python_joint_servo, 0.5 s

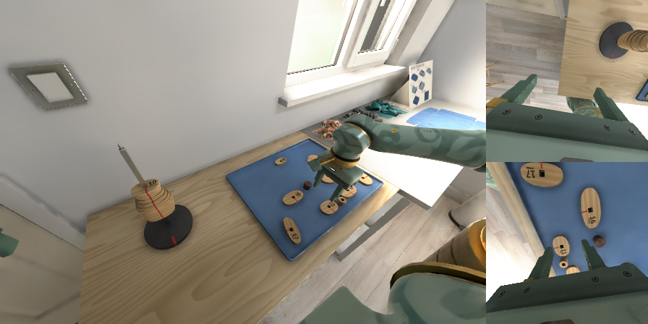R joints 96 96 -92 128 -126 99 -89, 357 -425 105, 0 0 -100, 100 4 0, 55. L joints 139 59 -101 122 156 -120 103, 414 256 298, 0 0 -100, 0 -100 0, 110. Torso joints 219. Base. Head -28 42. Camera 193 -40 519, 66 -35 -67, -47 -88 0
right.servo_j([1.683, 1.672, -1.612, 2.237, -2.190, 1.720, -1.561])
right.gripper.move(0.055)
left.servo_j([2.425, 1.034, -1.767, 2.123, 2.726, -2.092, 1.800])
left.gripper.move(0.110)
torso.move(0.219)
base.move(0.000, 0.000, 0.000)
head.move(-0.490, 0.731)

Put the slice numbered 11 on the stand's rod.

right.servo_j([1.600, 1.767, -1.700, 2.188, -2.182, 1.520, -1.606])
